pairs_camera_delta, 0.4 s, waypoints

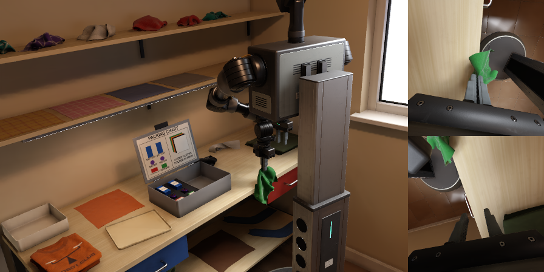R 417 29 2082, 7 93 36, -64 -24 73, 35. L 305 163 1972, 6 93 36, 57 27 -78, 2. Base. Camera 1746, -7 -93 -36

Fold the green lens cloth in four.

R: position x=+0 y=+0 z=+0 | L: position x=-45 y=-4 z=+62 rotation rx=+1.3 ry=+0.1 rz=-0.5 grip=+3 | base forward=+0 left=+0 turn_left=+0.0
